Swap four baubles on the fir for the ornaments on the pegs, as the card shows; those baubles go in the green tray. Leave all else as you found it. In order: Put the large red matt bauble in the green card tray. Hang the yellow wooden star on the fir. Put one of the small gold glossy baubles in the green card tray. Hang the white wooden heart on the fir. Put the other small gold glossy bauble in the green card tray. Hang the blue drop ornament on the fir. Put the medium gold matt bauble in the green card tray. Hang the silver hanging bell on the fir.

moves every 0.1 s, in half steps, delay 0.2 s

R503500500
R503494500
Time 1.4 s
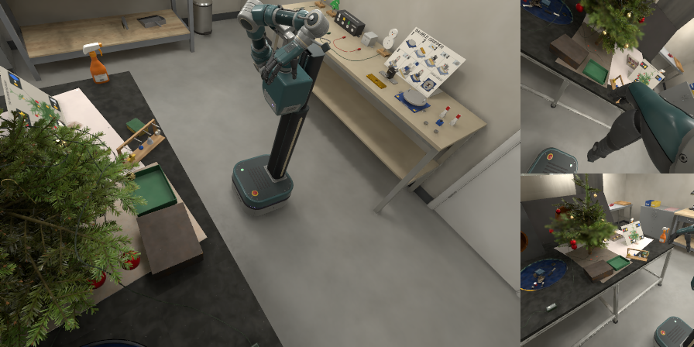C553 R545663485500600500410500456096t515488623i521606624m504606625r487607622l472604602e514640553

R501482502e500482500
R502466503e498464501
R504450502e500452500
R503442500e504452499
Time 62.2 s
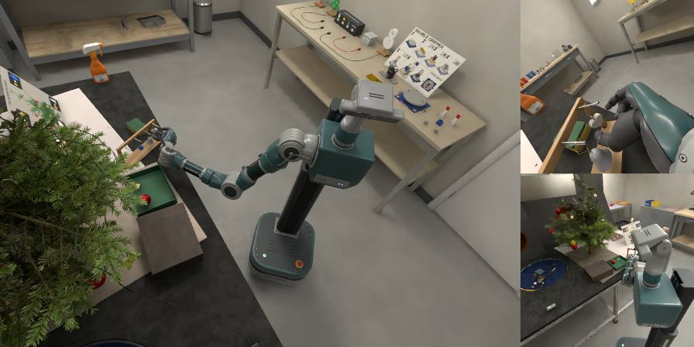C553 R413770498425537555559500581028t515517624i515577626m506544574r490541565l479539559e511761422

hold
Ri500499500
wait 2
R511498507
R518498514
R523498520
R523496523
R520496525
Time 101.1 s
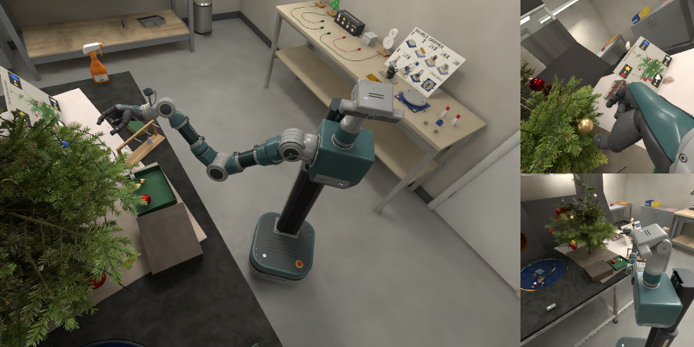C553 R390701435444526421418500558036t515512624i515582625m506543574r490541565l478539559e495745434

hold
hold
R496502488
R486508476
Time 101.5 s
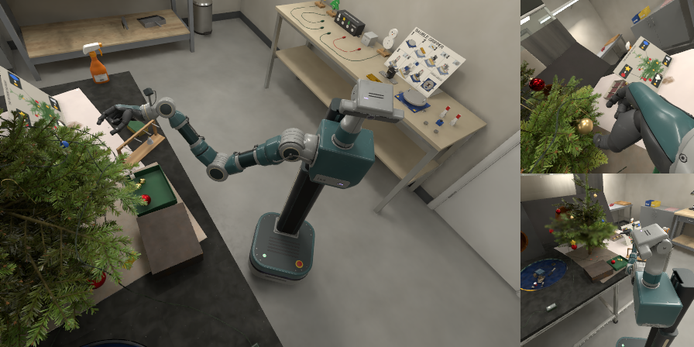C553 R390701435444526421418500558036t515512624i515582625m506543574r490541565l478539559e495745434

R473514460
R467516452
R466514450
R468514454
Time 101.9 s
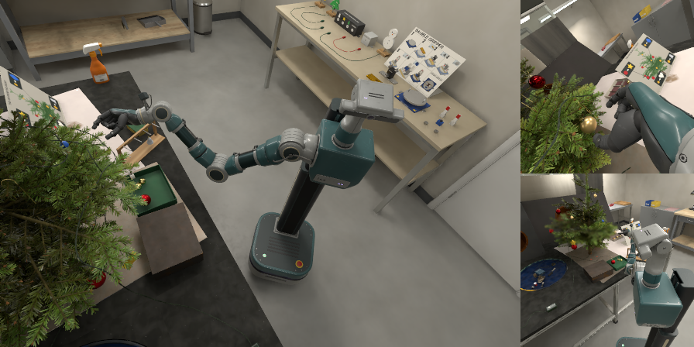C553 R386703429444526421418500558036t515512624i515582625m506543574r490541565l478539559e494745432

R475512461
R481508469t500504500i500497500
R486506473t501506500i500495500e494494499
R491504479t501506500i500495500
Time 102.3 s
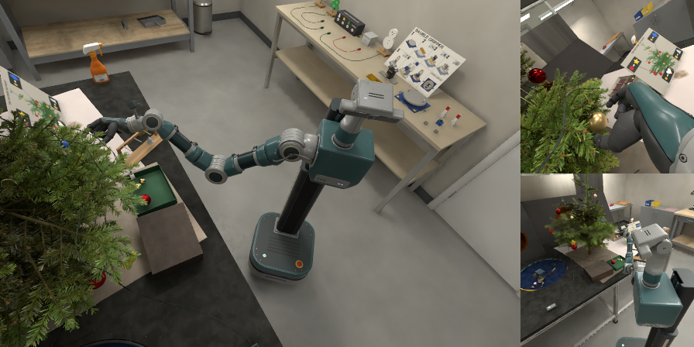C553 R379706421444526421418500558036t514512624i515582625m506543574r490541565l478539559e493743429

R496502488t501504500i500495500
Rt501503500i500495500
Rt501503500i500495500
Rt500504500i500495500
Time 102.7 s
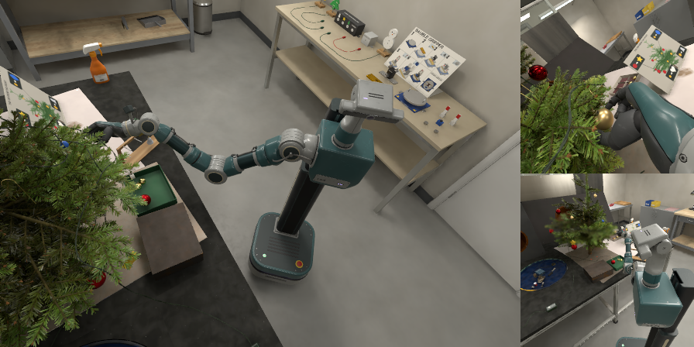C553 R377707417444526421418500558026t515519624i515575625m506543574r490541565l478539559e492743429

Ri500495500
Ri500497500
Rt501507499i501493499m500500498r500500499l501500499
Ri501492498m500500497r500500497l501500497
Rt501504499i501495499m500500497
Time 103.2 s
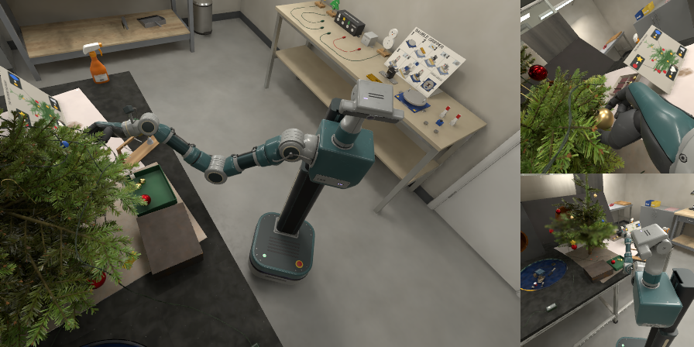C553 R377707417444526421418500558022t515521624i515572626m506543574r490541565l478539559e492743428

Ri500496499m500500497r500500497l500500498
R504498502m500500497r500500497l500500498
R506490508m500500497
R510484515
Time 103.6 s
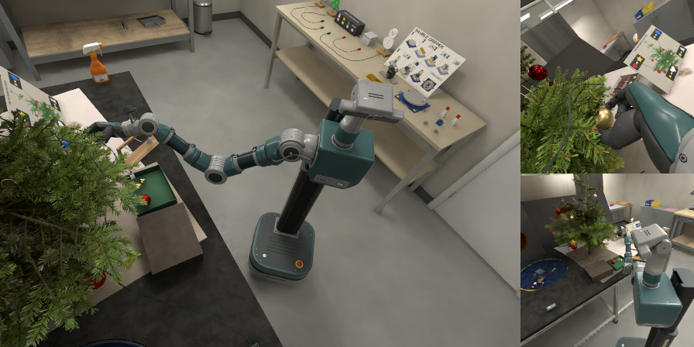C553 R377707417444526421418500558022t515521624i515572625m506543570r490541562l479540556e492743428

R515486526
R520496535
R524500540
R525500541502502499500
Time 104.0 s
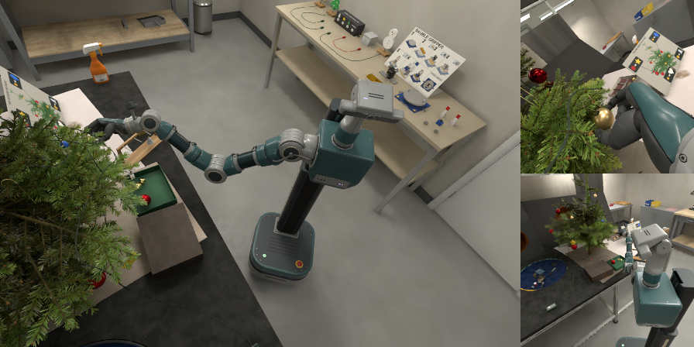C553 R378705420444526421418500558022t515521624i515572625m506543568r490540560l479540555e492742429

R533494548505508496500
R545490554508514494500
R562496553513520487500m500501499r500501499l500501499
R573512544515524480500t500506499i501494499
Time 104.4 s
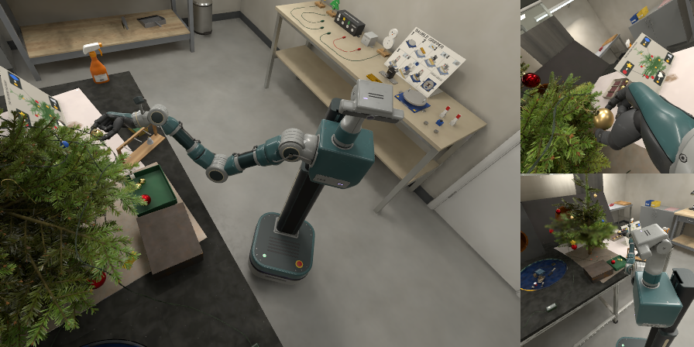C553 R384705430442529424421500561022t515521624i515572625m506543568r490540560l479540555e494744432

R580536521517524474500t500507499i501493499m500501498r500501498l500501498
R583558498518522471500t500508499i501492499m500500497e541540503
R580570485518520468500t500509498i501491498m500500497r499501498l500501498e544542504
R575574482518518468500t500511498i501490498r499501498e540536502
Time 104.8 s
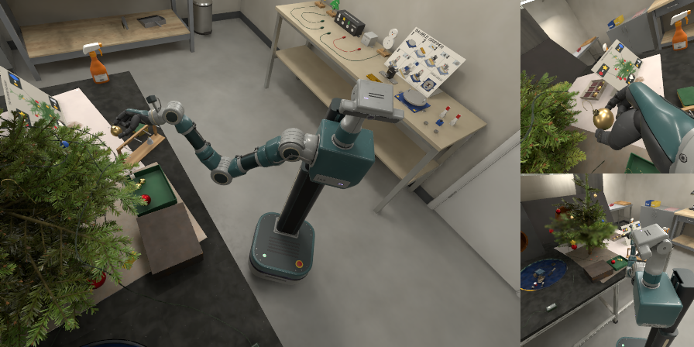C553 R397708438436542436430503572022t515521624i515571625m506545566r490541559l478541554e499750433

R565574479518516468500e534530501
R555574477518516468500t501510498r500501499l500500499e528524501
R544572475518518468500r500501499e521516501
R537572476520518467500e515510503
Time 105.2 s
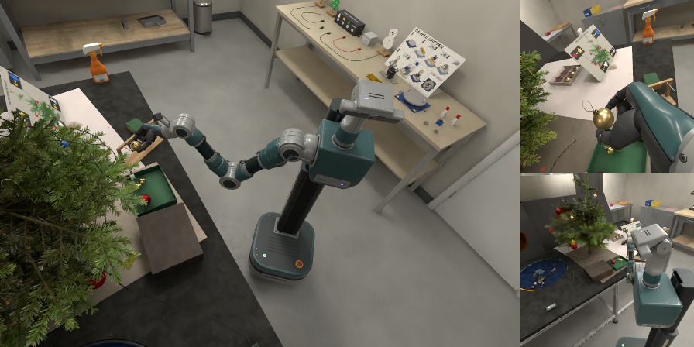C553 R413726435440565453443507582021t514521624i515571625m506545563r490542557l478542552e508758433

R530572476521516468500
R524572476521516468500
R521570475519516470500t501508499i501492499m500501499
R519568475519516470500t501507499i501493499
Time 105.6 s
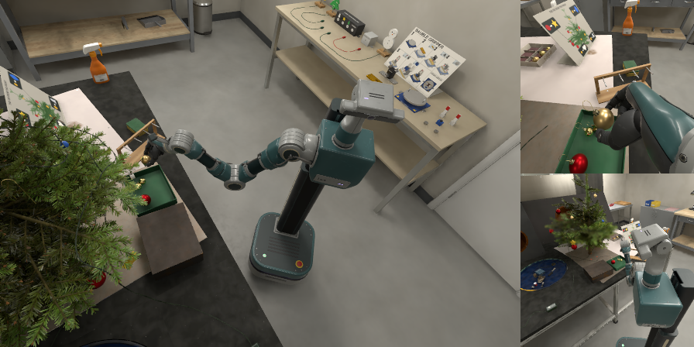C553 R420739431450580468454507589021t514521624i515571625m506545563r490543556l478542551e512761433

R515562478519514472500t501503500i501497499m500500501r500500501l501500501e493496495
R514554482515512478500m500499502r500499502
R511540489512510483500m500499503l501499502
R510526490507506487500t500505499i500495499r500499502e497500480
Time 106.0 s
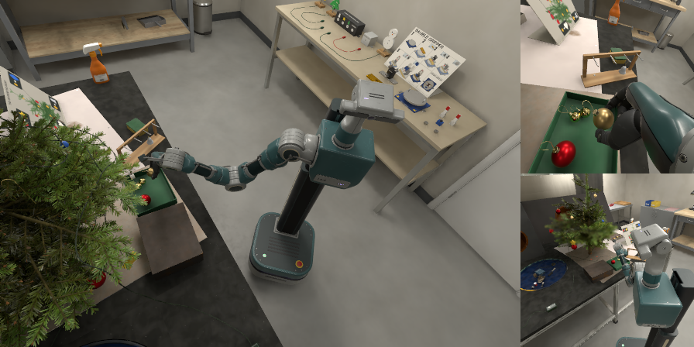C553 R424754427465593485466503594023t515521624i515571625m506545563r490543556l478542551e512761431

R506512495
hold
R501498502500500500500
hold
